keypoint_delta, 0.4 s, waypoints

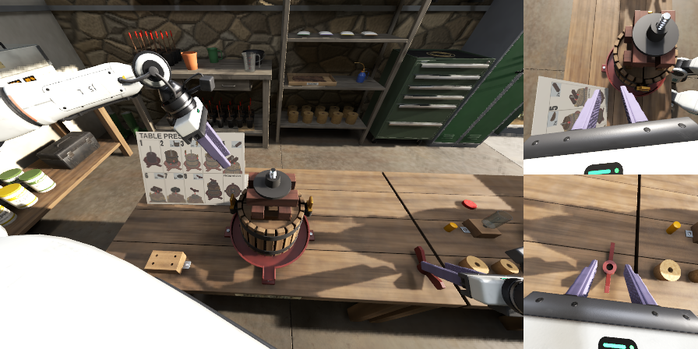R 525 559 178, 3 82 57, 100 0 -5, 59. L -110 328 407, 41 91 7, 16 0 -99, 43. Base. Camera 616, 0 70 72, 100 0 0

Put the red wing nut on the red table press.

R500536513510499498490499500 L500500500 B500500500
